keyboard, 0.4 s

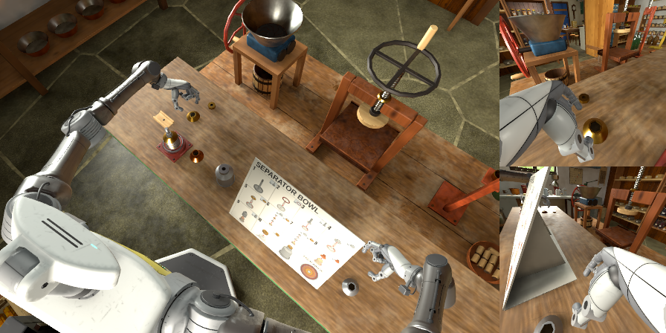R 399 1072 128, -49 87 -7, -7 4 100, 38, tips 13 13 127, 16 88 129, 7 47 80, -11 43 71. L -264 1107 793, 26 87 -43, -84 -2 -55, 38, tips 13 -13 128, 16 -88 129, 7 -47 80, -11 -44 71. Base. Camera 1155, 0 91 41, 100 0 0

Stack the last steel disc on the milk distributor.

R> a16 f27 s65 i1
